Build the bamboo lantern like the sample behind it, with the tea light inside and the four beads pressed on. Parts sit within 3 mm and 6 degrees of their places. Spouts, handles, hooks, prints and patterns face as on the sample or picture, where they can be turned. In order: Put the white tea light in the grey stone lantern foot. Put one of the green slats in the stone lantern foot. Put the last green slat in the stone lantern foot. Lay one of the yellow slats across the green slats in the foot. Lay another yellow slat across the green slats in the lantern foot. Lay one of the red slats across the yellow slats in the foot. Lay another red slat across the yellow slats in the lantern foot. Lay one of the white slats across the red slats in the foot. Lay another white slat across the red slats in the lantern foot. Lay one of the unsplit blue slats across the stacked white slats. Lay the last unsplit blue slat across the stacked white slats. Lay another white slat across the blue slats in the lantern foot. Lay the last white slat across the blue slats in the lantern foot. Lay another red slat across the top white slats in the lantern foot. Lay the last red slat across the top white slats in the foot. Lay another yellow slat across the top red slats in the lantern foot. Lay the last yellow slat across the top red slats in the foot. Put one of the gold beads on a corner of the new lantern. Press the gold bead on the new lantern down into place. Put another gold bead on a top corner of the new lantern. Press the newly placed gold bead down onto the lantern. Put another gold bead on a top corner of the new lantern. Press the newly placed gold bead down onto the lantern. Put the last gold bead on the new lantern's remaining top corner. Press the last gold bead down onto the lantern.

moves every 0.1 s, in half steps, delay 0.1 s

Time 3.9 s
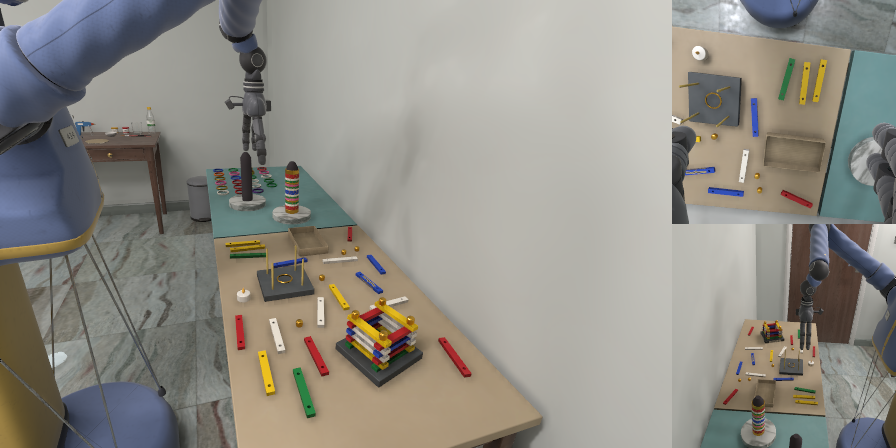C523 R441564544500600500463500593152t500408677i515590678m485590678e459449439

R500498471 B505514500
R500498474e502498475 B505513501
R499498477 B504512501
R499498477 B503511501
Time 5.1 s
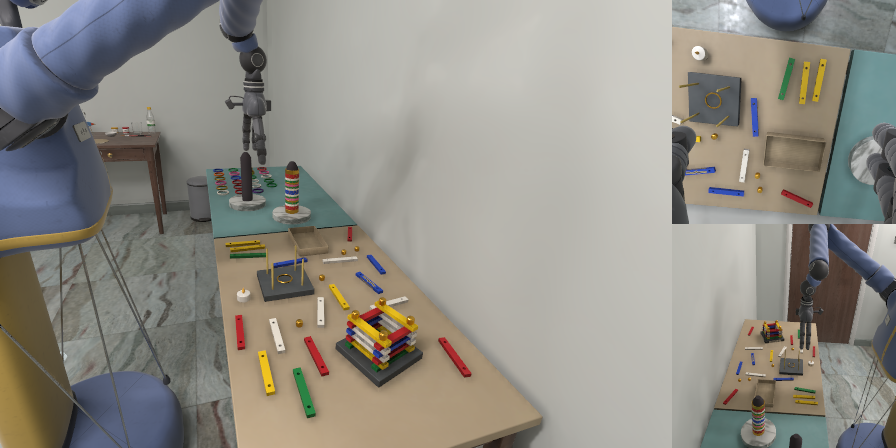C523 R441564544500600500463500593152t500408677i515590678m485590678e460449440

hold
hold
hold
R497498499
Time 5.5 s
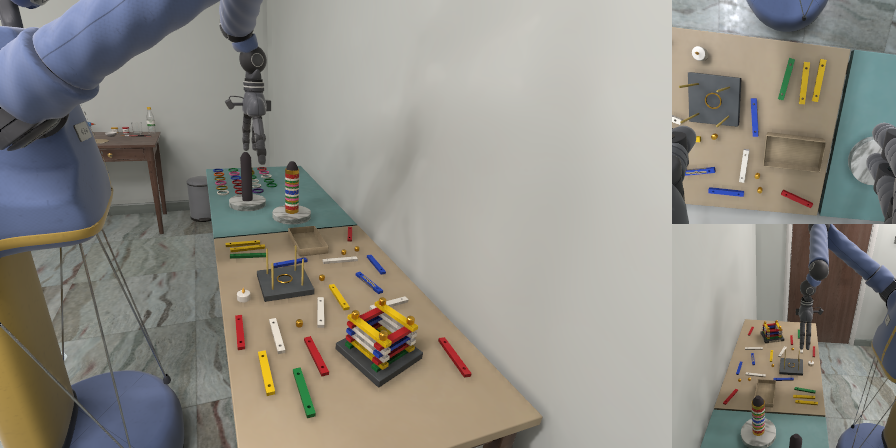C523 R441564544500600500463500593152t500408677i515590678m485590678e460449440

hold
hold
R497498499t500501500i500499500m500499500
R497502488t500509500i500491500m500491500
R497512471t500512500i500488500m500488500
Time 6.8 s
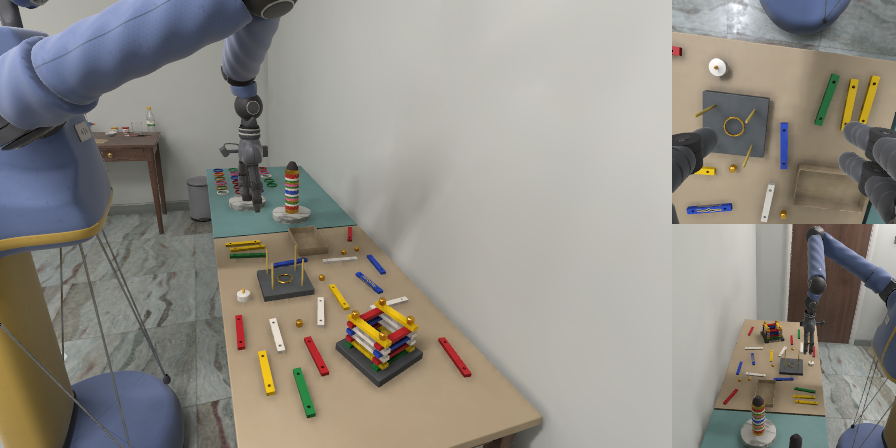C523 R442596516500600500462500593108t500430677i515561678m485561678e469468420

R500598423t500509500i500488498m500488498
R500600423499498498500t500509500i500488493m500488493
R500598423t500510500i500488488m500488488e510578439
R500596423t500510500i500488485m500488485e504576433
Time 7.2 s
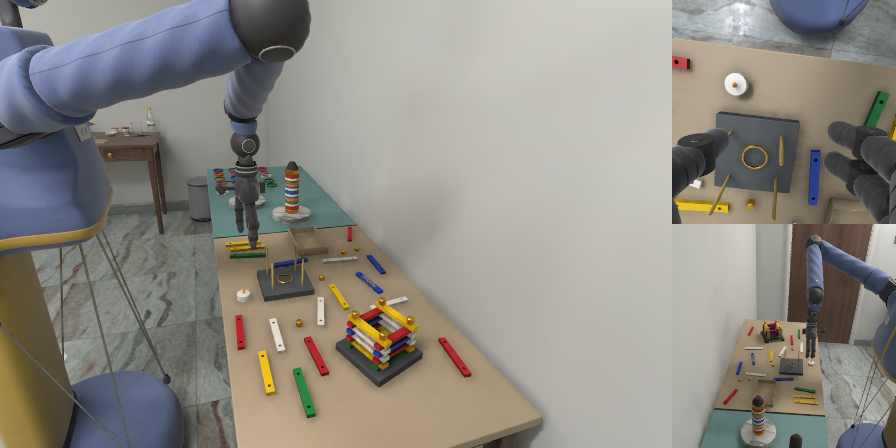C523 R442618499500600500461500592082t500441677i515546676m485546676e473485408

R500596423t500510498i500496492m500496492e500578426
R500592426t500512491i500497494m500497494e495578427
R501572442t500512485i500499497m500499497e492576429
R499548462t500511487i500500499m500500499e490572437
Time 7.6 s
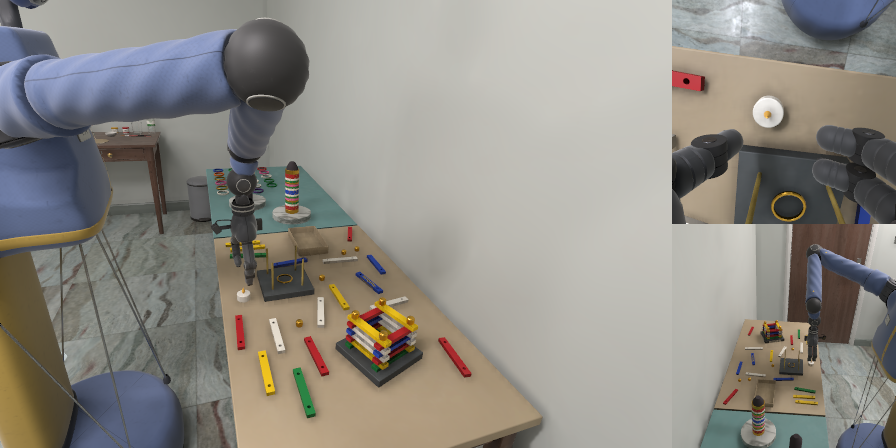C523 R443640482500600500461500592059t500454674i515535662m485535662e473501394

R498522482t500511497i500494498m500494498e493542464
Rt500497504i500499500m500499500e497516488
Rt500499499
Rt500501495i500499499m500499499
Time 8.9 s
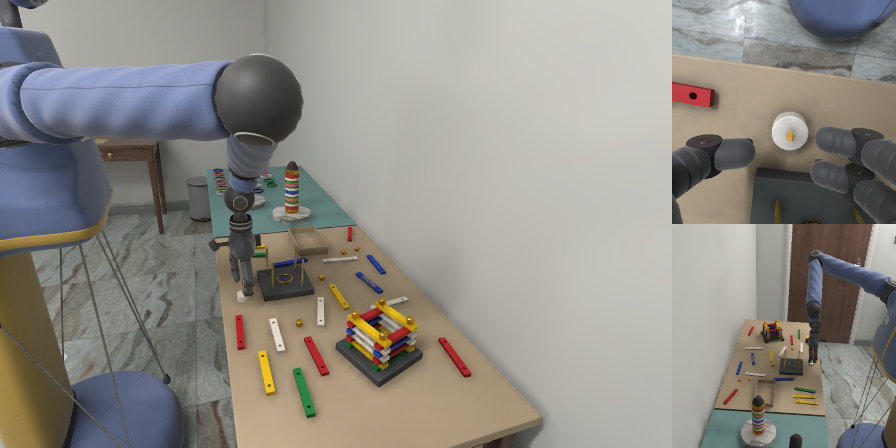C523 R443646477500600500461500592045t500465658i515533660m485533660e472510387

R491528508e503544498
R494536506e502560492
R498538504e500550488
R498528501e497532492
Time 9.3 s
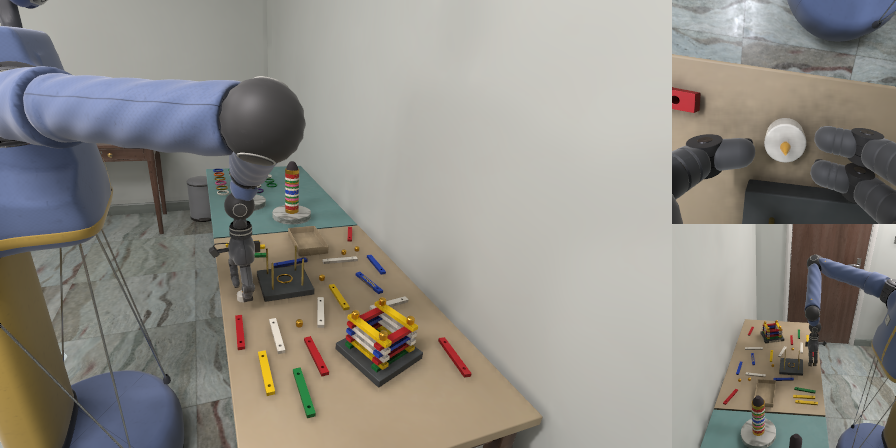C523 R442653478500600500460500592045t500465658i515534660m485534660e473517388

R496518501
R496506501
hold
hold
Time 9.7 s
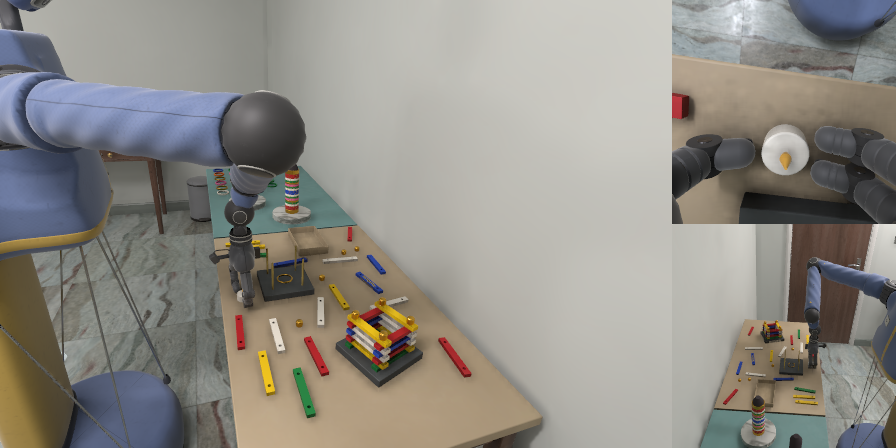C523 R442656478500600500460500592045t500465658i515534660m485534660e473522388

hold
Rt500502500i500496500m500496500
Rt500503500i500495500m500495500
Rt500506500i500495500m500495500
Rt500506500i500495500m500495500
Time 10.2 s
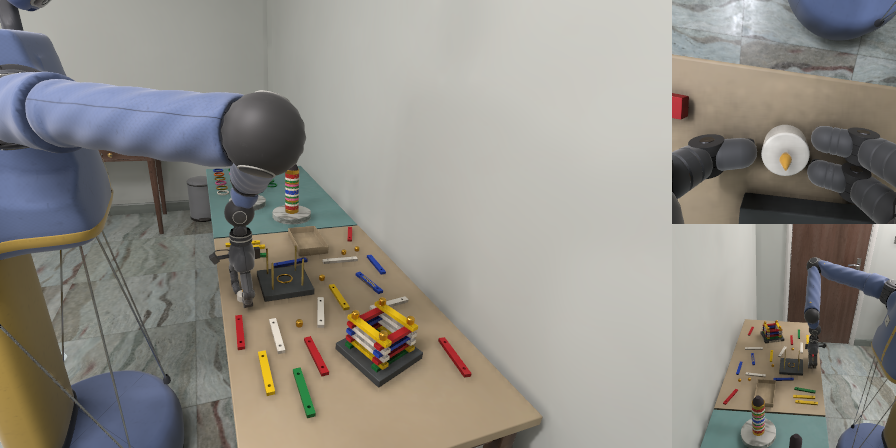C523 R442657478500600500460500592040t500467658i515530660m485530660e473522388

Ri500495500m500495500
Rt500503500i500495500m500495500
Rt500502500i500495500m500495500
Rt500498500i500500501m500495500
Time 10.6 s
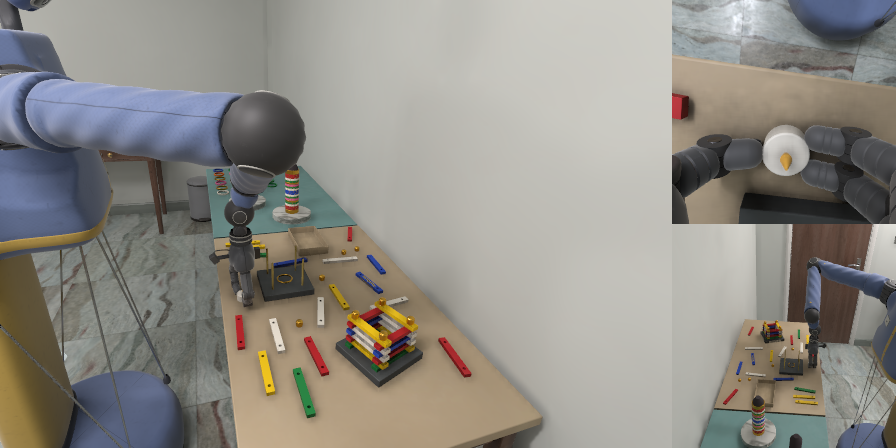C523 R442657478500600500460500592030t500472659i515525660m485525660e473522388

Rt500500499i500499499m500499499
R498498501t500503498i500498498m500499498
Rt500506498i500496498m500498498
Rt500504498i500498499m500498499
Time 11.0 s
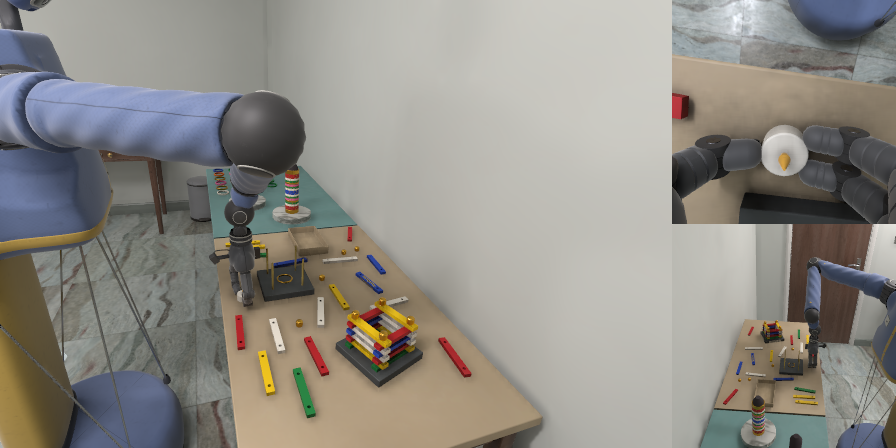C523 R442657478500600500460500592029t500472658i515524660m485523659e473522388

Rt500504499i500496499m500497499
hold
Rm500496499
Rt500504499
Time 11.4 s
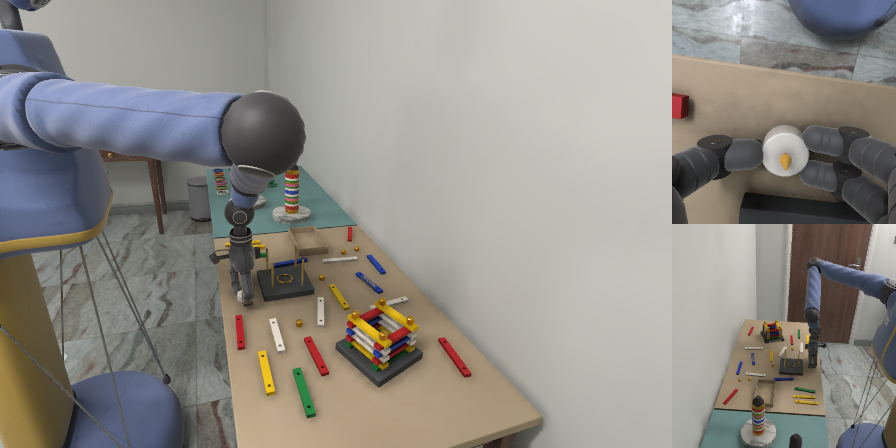C523 R442657478500600500460500592028t500473658i515524660m485524659e473522388

Ri500495499
Rm500496499
R498496501
R498488501t500505499i500495498
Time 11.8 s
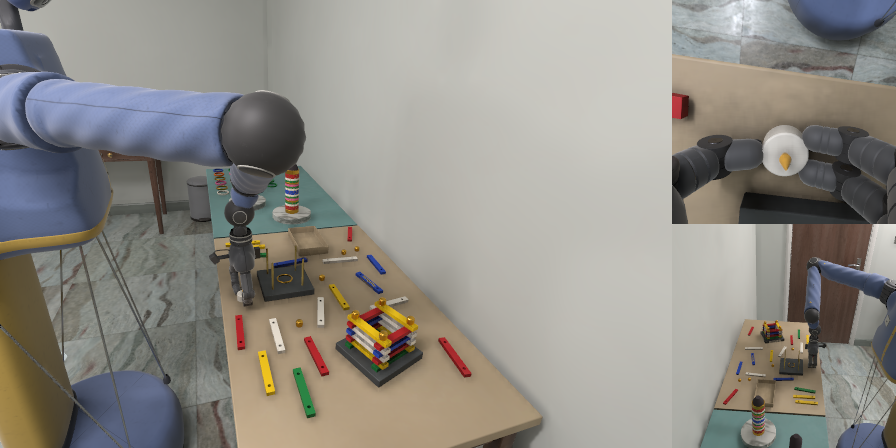C523 R442656478500600500460500592028t500473658i515523660m485523660e473522388

R499478503
R504458507m500496498
R512436511500502500500
R526414521e492444491
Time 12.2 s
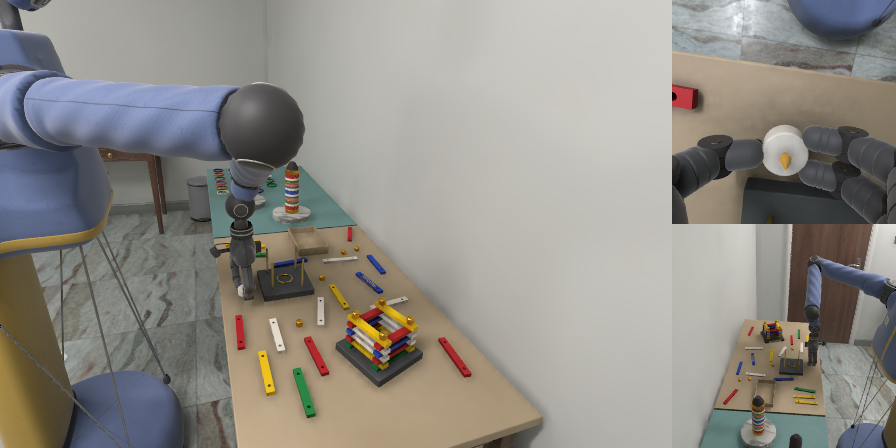C523 R443650479500600500461500592027t500473658i515523660m485523660e473519387

R539400530500502500500t500505498m500495498e491430501
R550402539499504498500i500494497
R559418547499504498500
R573452557498506501500
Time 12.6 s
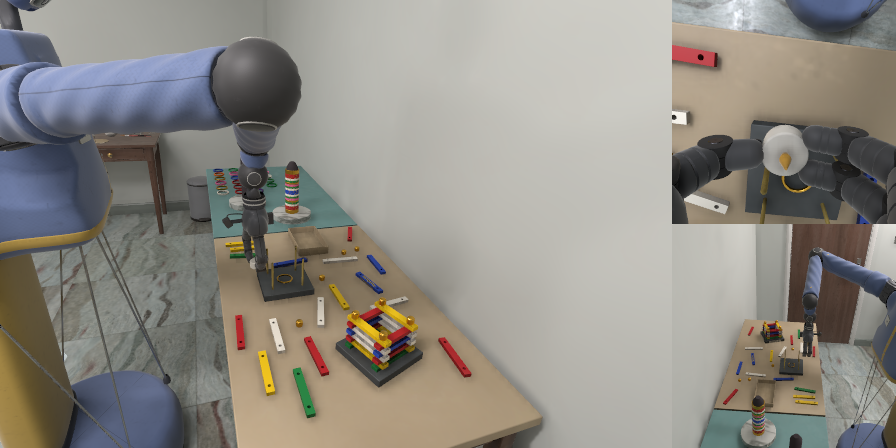C523 R453630486501600500463500593027t500473658i515523660m485523660e472505388

R582486563498506501500e515490545
R567506552500504500500e513500546
R545510535
R518506517501502497500
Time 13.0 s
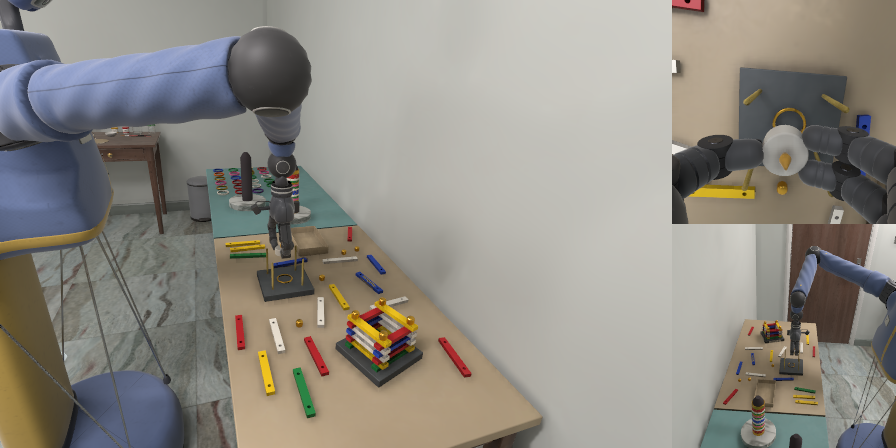C523 R468628497499600500466500594027t500473658i515523660m485523660e474501397

R503500505
hold
hold
R495516503
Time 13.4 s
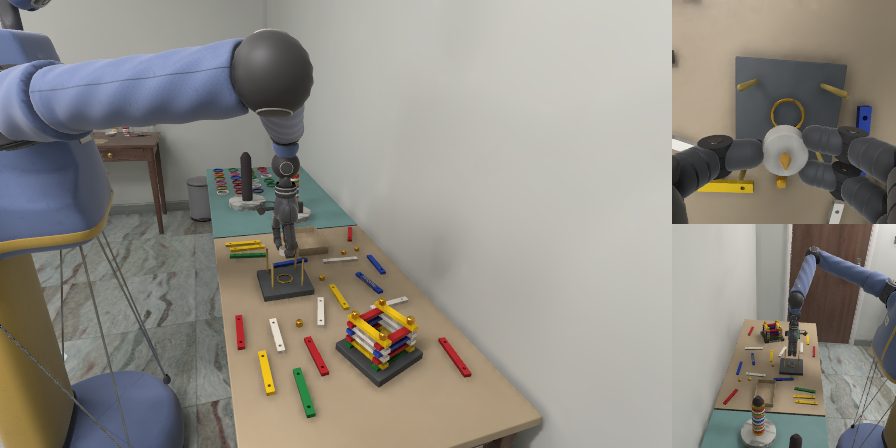C523 R470628498500600500467500594027t500473658i515523660m485523660e475502399

R492534505
R491548504
R492554503
R494560502e508538505
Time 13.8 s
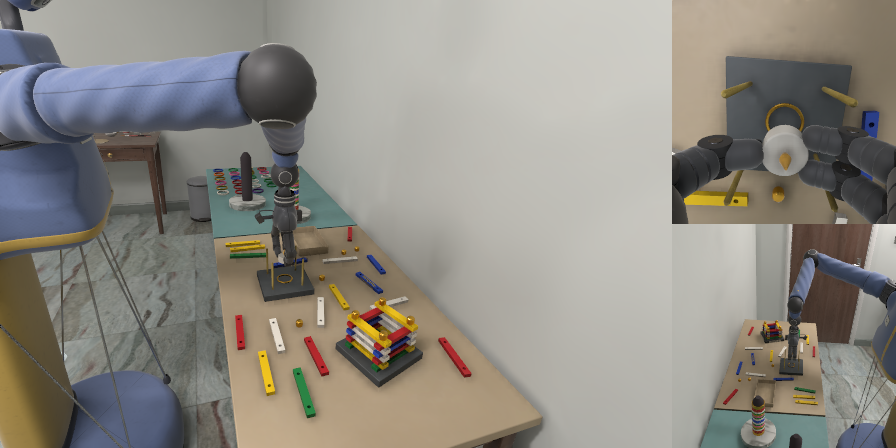C523 R469637499500600500467500594027t500473658i515523660m485523660e476506401

R497558502e507534510
R498546501
R498532501
R497520499
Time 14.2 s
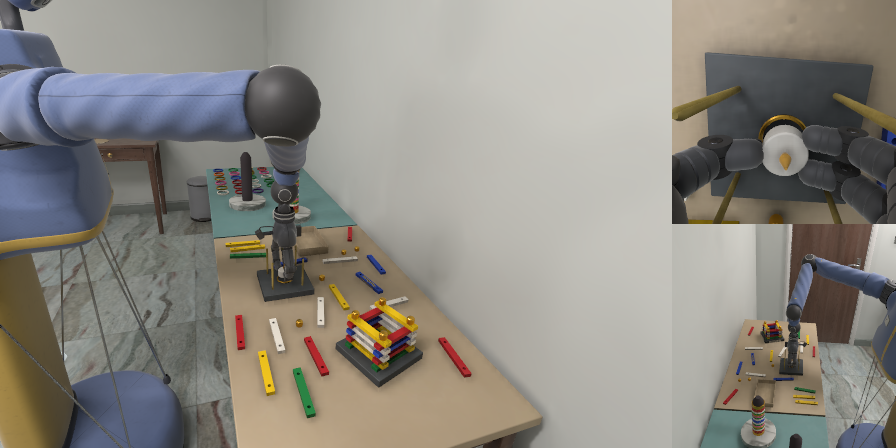C523 R469648499500600500467500594027t500473658i515523660m485523660e478513404

R497512499
R498504501
hold
hold
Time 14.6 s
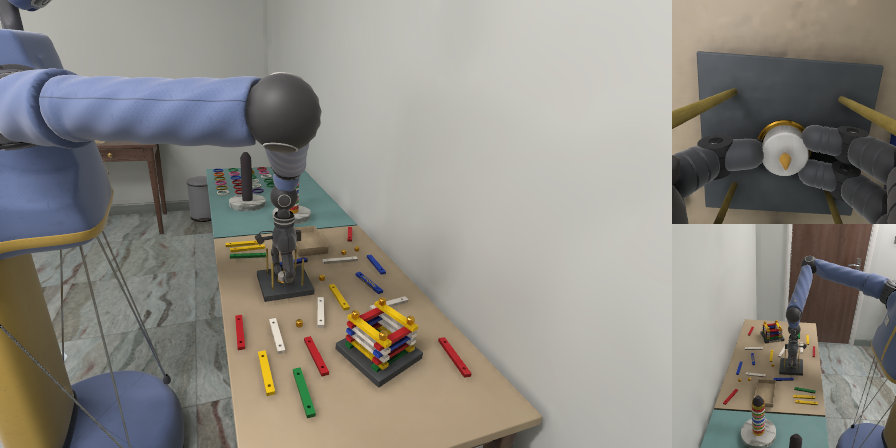C523 R469651499500600500467500594027t500473658i515523660m485523660e478516404

Rt500504499i500496498m500496498
Rt500501499i500498499m500499499
Rt500499500i500501500m500501500
Rt500498500i500502500m500502500
Rt500497500i500504500m500504500
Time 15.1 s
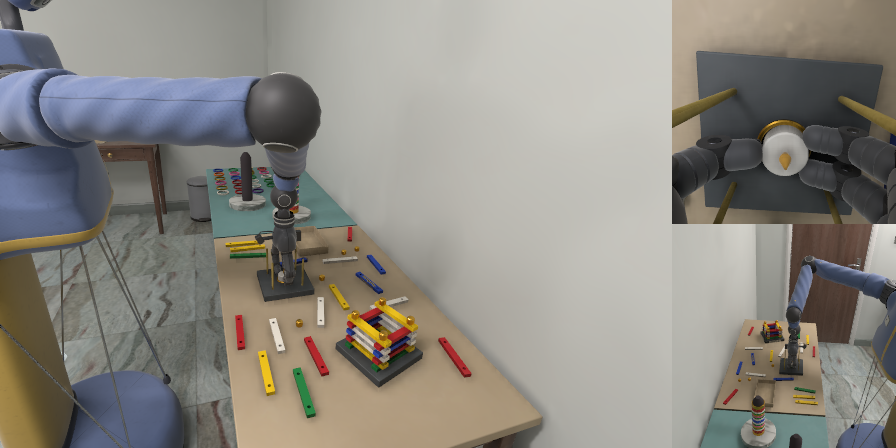C523 R469651499500600500467500594029t500472658i515524661m485524660e478516404

Rt500496500i500505500m500505500
Rt500496500i500506500m500506500
Rt500498500i500504500m500504500
hold
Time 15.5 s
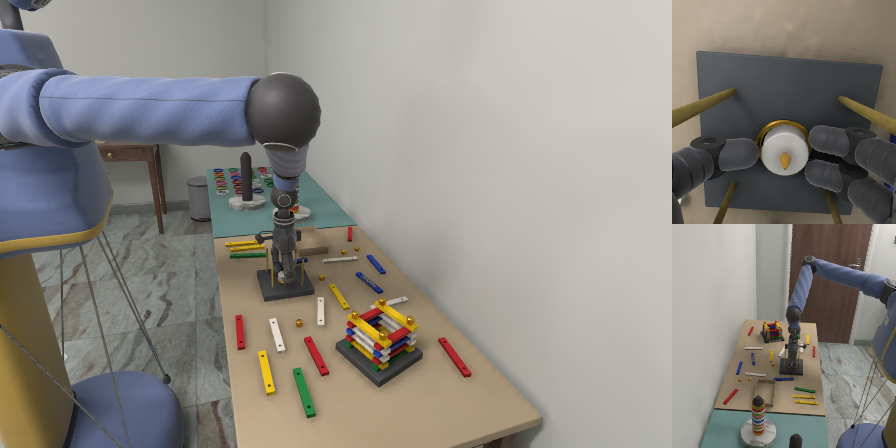C523 R469651499500600500467500594039t500468658i515530661m485530660e478516404

hold
R498494501
R498474501
R498448501
R497414499e490450480
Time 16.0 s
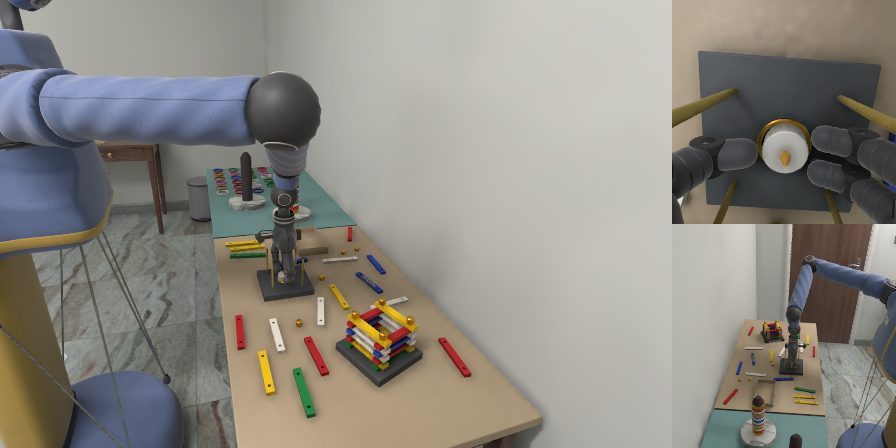C523 R469649499500600500467500594040t500468658i515531661m485531660e478515404

R497394495500498500500e485436477
R505404471500488500500e477444450
R512432442498476501500e471464423
R518466414498466501500e465486406
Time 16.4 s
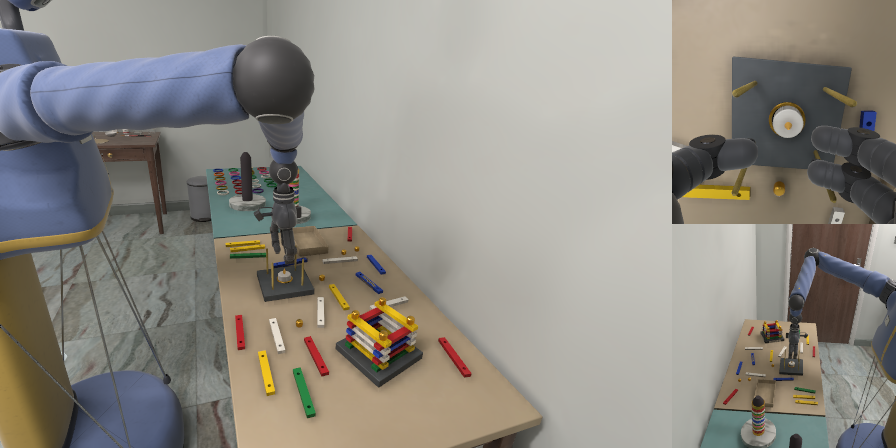C523 R469630497501600501463500593040t500468658i515531661m485531660e474503397

R522488402498460501500e460500399
R523504399498458501500e459512400
R523510399498460501500e455516403
R521516400499460498500e452522405
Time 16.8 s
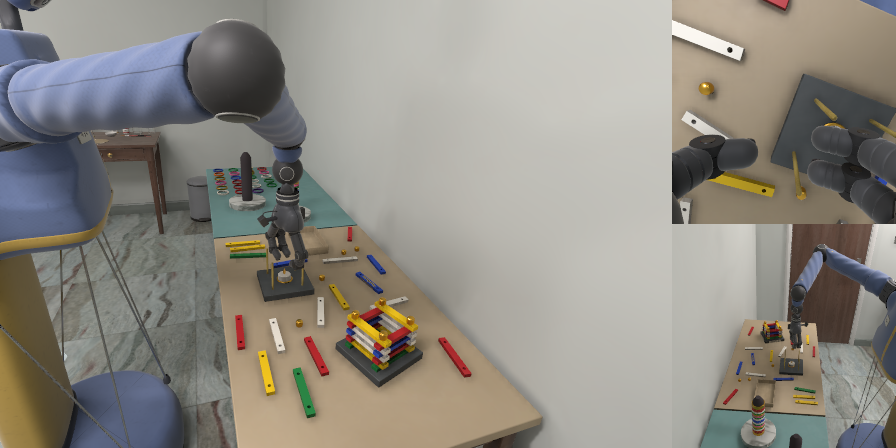C523 R474627476500600501439499579040t500468658i515531661m485531660e466502376

R521518400499460498500e450524409
R522520402499460498500e449524414
R524520401499460498500e447524422
R523520399497458499500e446526425
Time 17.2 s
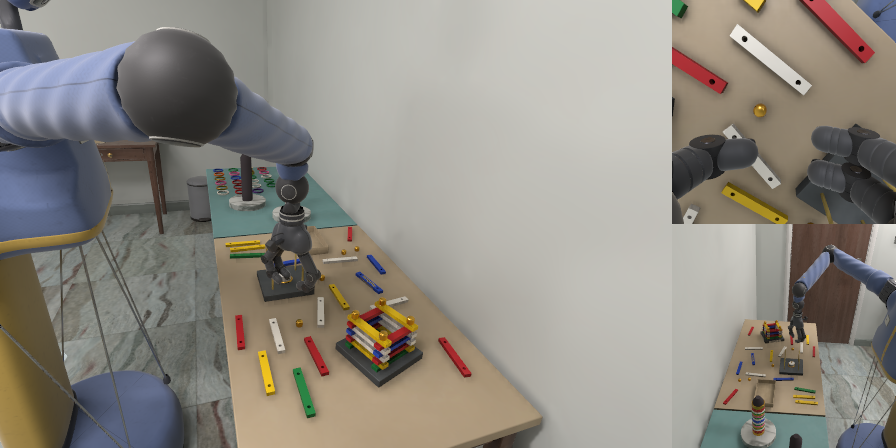C523 R479631454500600501418499557040t500468658i515531661m485531660e455506356

R521520400497458499500e444528425
R522520402499460498500e442526430
R521520400499460498500e442526437
R523520399499460498500
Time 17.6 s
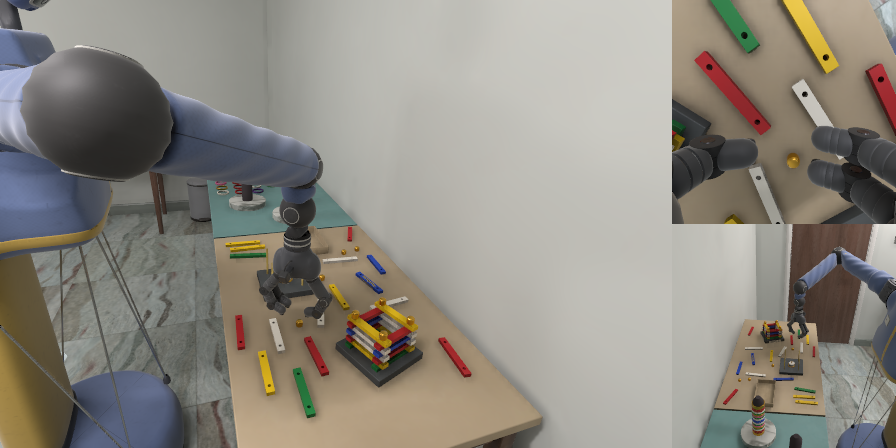C523 R484636432499600501404499530040t500468658i515531661m485531660e442511341

R521522400499460498500e440544441
R524520401499460498500e446540450
R523520399497460499500e447532456
R522520402498460497500e452524462
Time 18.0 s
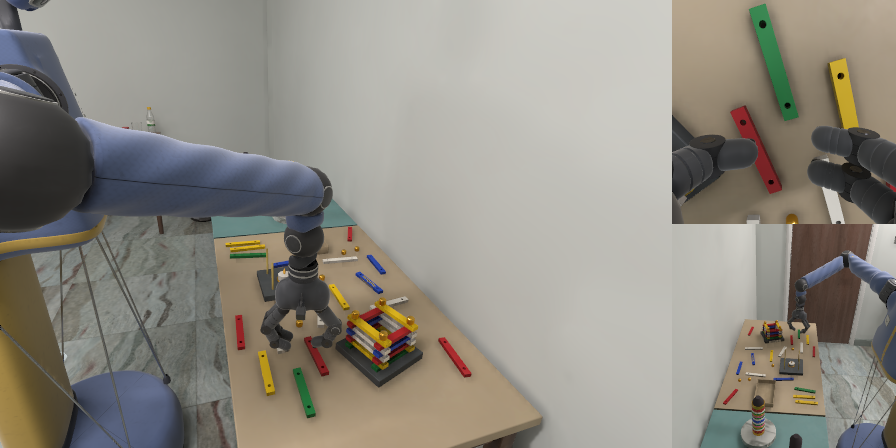C523 R489641410499600501400499500040t500468658i515531661m485531660e429519328

R521518408499462498500
R516510425499470498500
R509510451499480498500
R505502478497490499500
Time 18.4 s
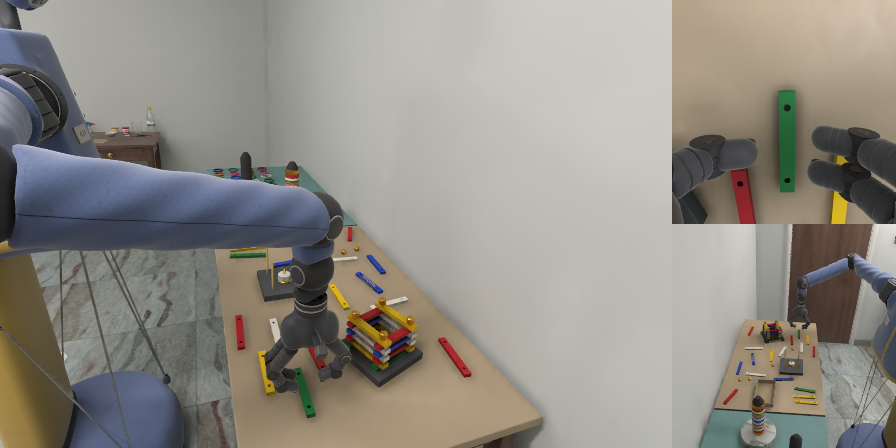C523 R494646391499600501404500473040t500468658i515531661m485531660e419523321

R499498496497496499500
R498496501
hold
R497500502t500506501i500495500m500496500
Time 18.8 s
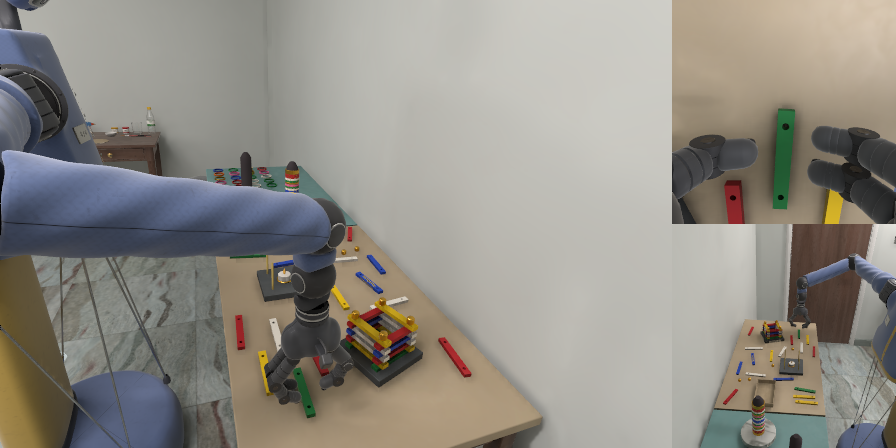C523 R495647387499600500405500468040t500468658i515531661m485531660e419524320

R494514506t500507501m500495500
R492530510500498500500t500506500i500494499m500495500
R492542510i500494500m500495500
R493544504t500502500m500495500
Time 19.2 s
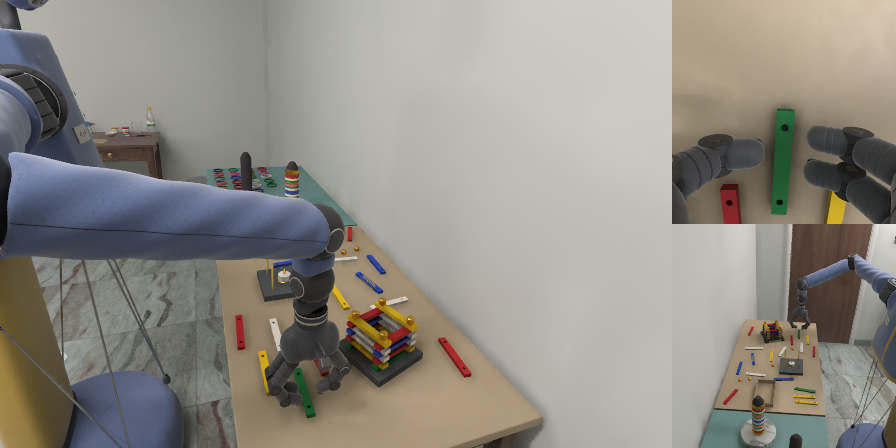C523 R494650388499600500405500468030t500474659i515526660m485527660e420524321

R497532502i500497500
R498518501t500499499i500498499m500499499
R496506501t500504497i500495498m500496498
R496502501t500499500i500499500m500499500
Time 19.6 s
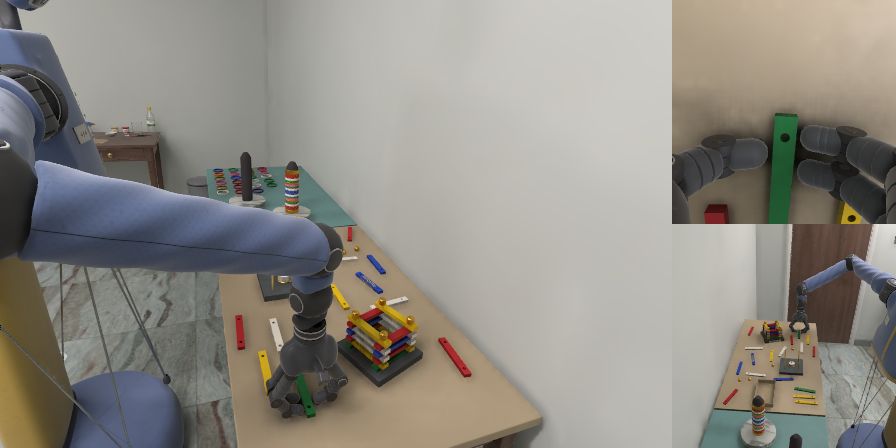C523 R494658389499600500405499467024t500475658i515522660m485522660e422525322

Rt500502500i500499500m500498500e492518495
Rt500503500i500498500m500497500e492516495
Rm500498500e493514497
Rt500502500i500499500m500499500e493512497
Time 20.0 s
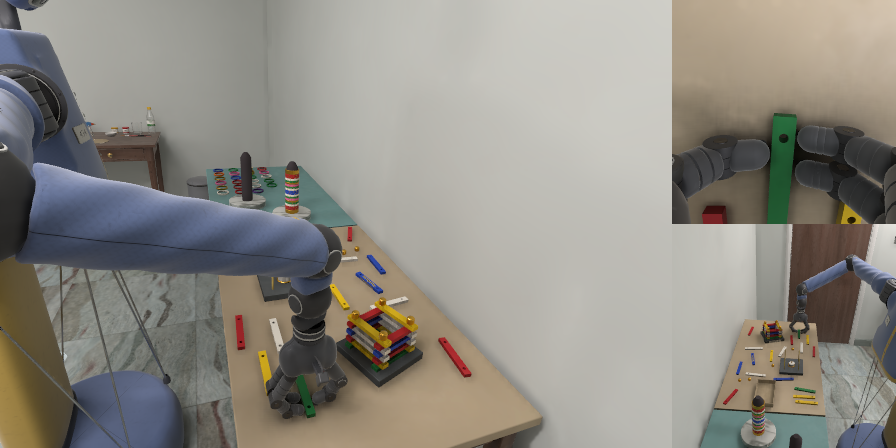C523 R493658389499600500405500467020t500477657i515520659m485520659e422526322

Rt500501500e493512497
Rt500502500i500497500m500498500e493512497
R497498499t500503499i500496499m500496499
hold
Rt500503499i500496500e493512497
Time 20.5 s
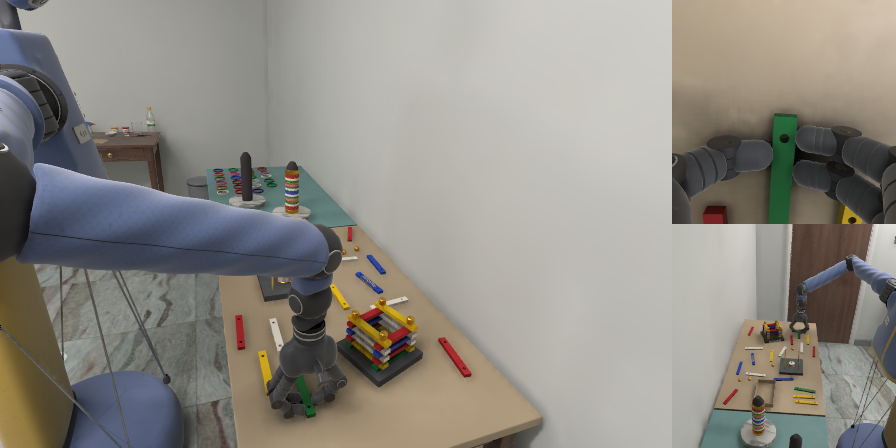C523 R494658389500600500405500467015t500480657i515518659m485518659e422526322

Rm500497500
Rt500504499
hold
R498498501m500496499
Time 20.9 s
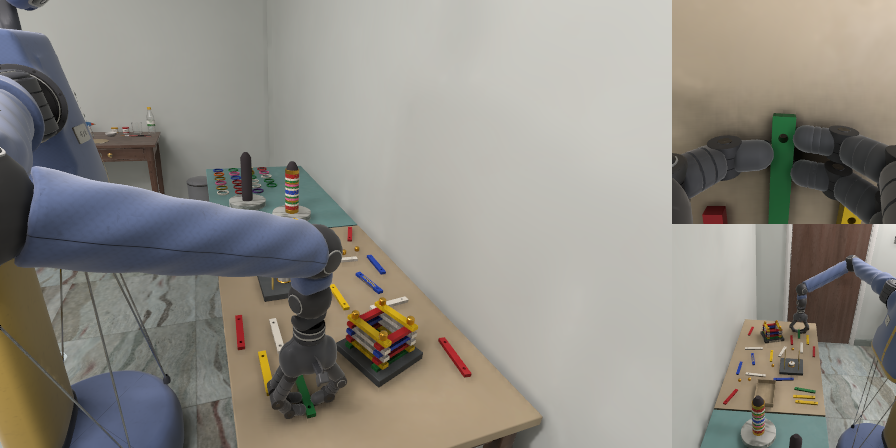C523 R493658389500600500405500467014t500480657i515516659m485517659e422527322

R498496501
R497488502
R495478508t500505498i500496499
R487464528
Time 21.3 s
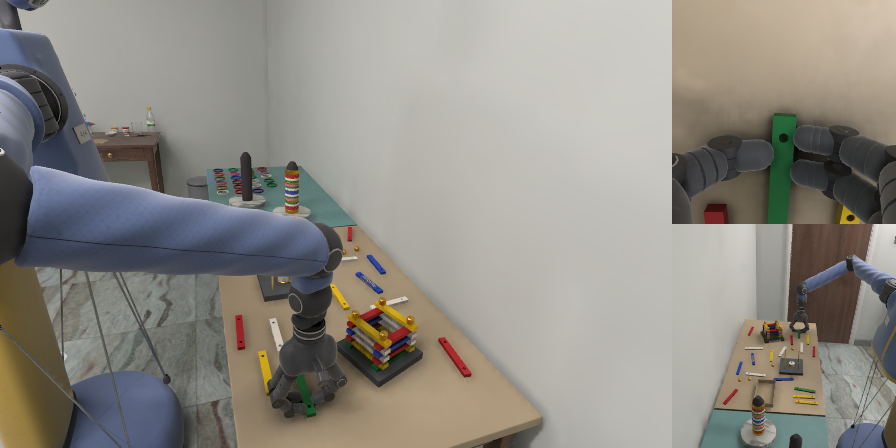C523 R493657389499600500405500467013t500480658i515517660m485516659e421526322

R476452554
R465450582
R460452603
R455454613
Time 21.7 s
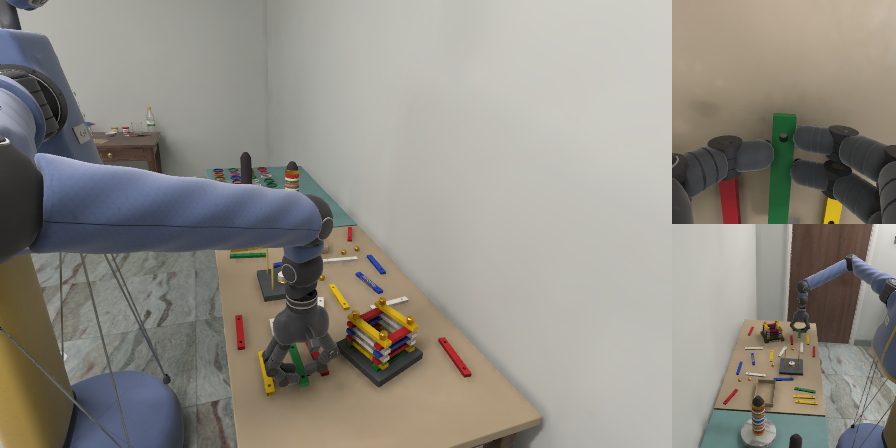C523 R488648402500600500405500467013t500480658i515516660m485516659e423525323

R455454613
R455454613e556482549
R453456612e559478554
R453454612e562476562
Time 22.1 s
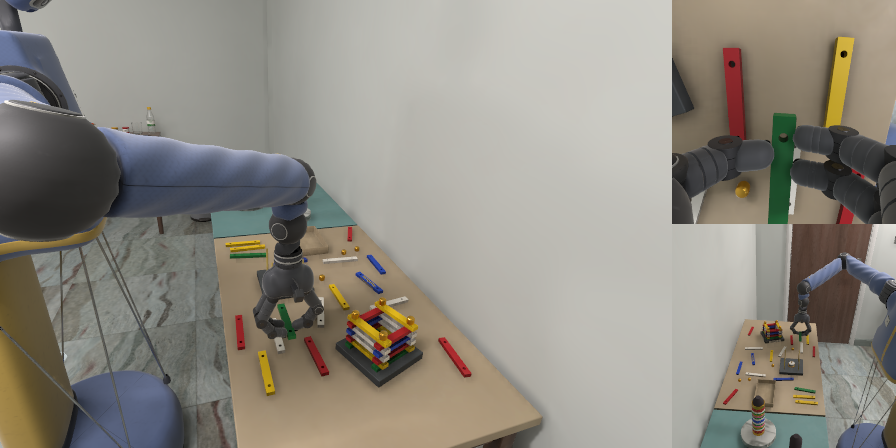C523 R479639426500600500405500467013t500480658i515516660m485516659e435522332

R455454613e563470564
R455456613501498502500e563472571
R455456613e563472578
R453468612e563476585
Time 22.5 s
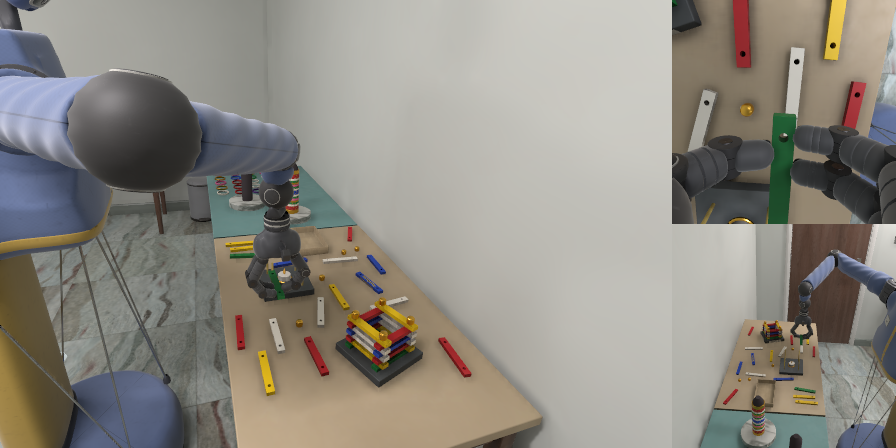C523 R470630451500600500406500467013t500480658i515516660m485516659e449515348

R452478617e565480596
R452490617e564488609
R454500609e557490609
R463506586i500495498e541484588
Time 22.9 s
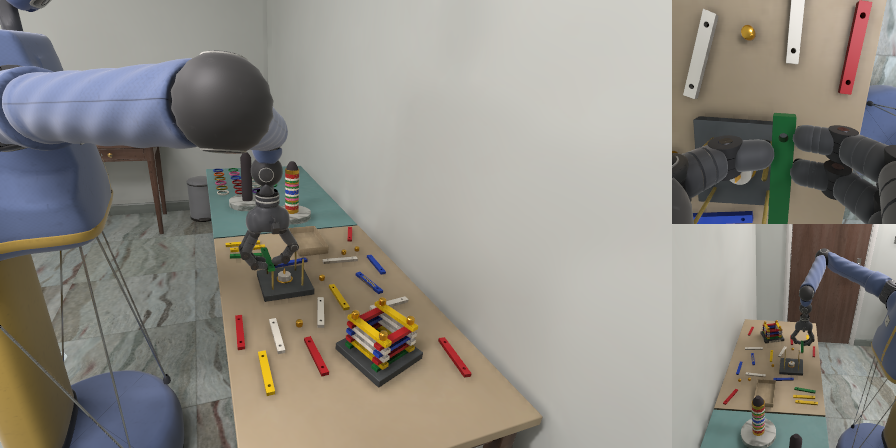C523 R460626476500600499406500467013t500480658i515516660m485516659e464510371

R475508557e523476561
R487506528e509482525
hold
R497498499
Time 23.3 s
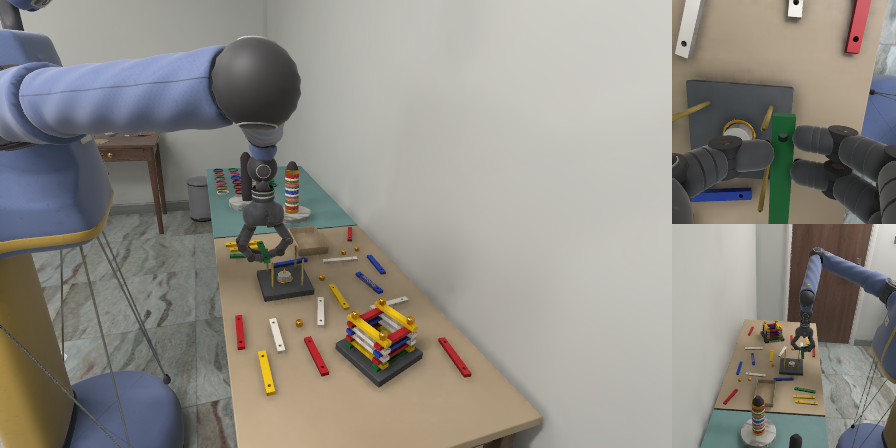C523 R456628486500600499406500467013t500480658i515516660m485516659e471505387

hold
R499498503
R510500508502502499500
R519502514
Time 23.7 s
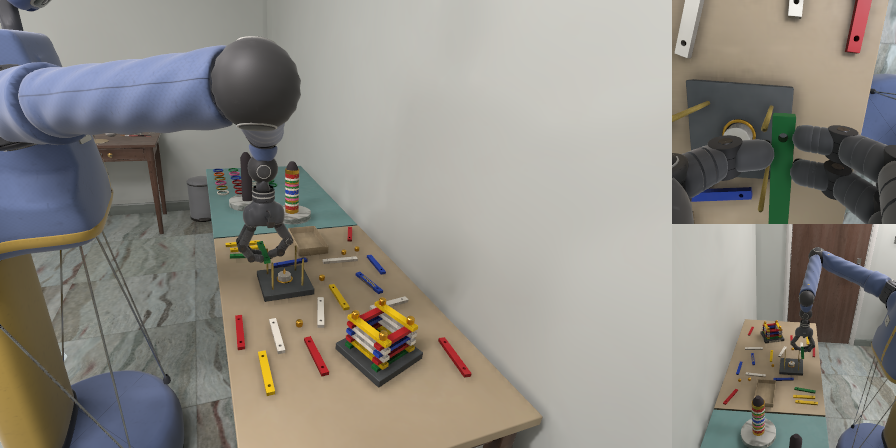C523 R457628486500600500406500467013t500480658i515516660m485516659e471505387

R518504512500502500500
R510504508
R503504505
R498504501
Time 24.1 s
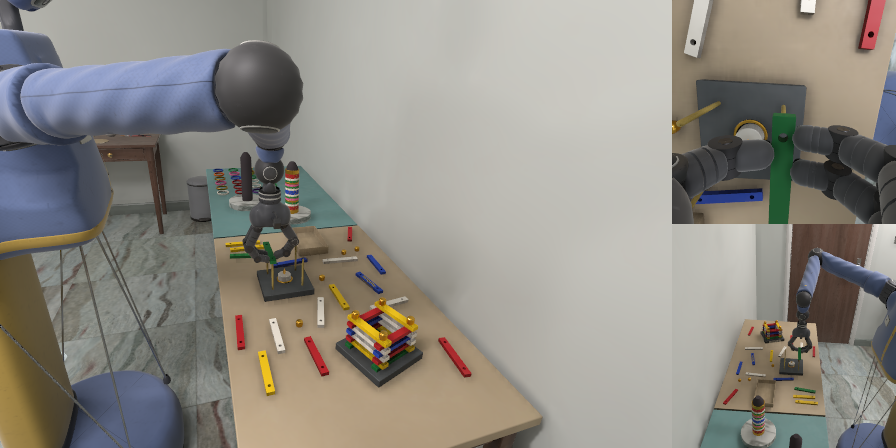C523 R460630488500600500405500468013t500480658i515516660m485516659e472506388

R497506499
R498510501
R497522502
R497534502
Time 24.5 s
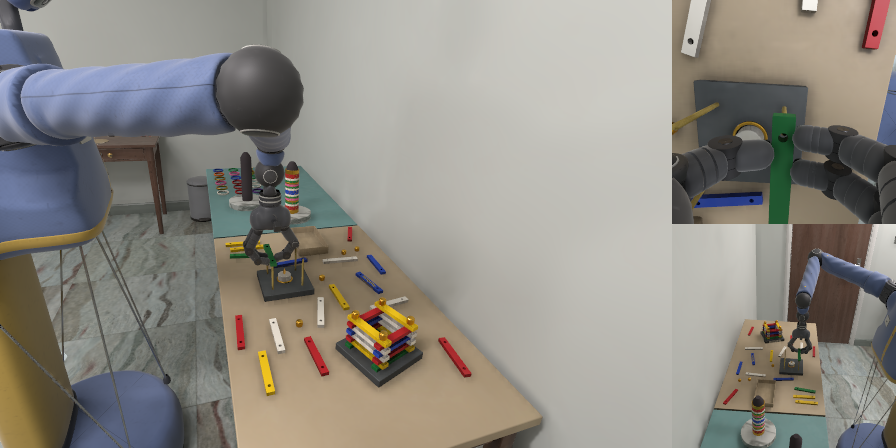C523 R460632488500600500405500468013t500480658i515516660m485516659e472507389

R497548502e506530506
R498558501e506532506
R497564502
R497560502
